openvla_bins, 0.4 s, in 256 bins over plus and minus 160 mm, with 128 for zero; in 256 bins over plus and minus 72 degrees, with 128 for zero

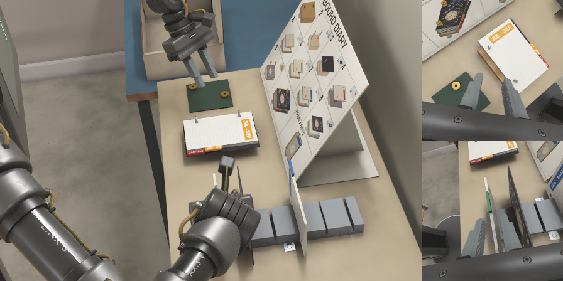R 17 128 1281, -2 3 100, 99 -14 2, 25. L -12 -146 1566, 42 83 36, -69 55 -48, 32. Base. Camera 1100, -9 -72 -69

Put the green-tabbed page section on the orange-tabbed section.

129 141 141 128 128 128 58 128 128 128 128 128 128 74 128 128 128
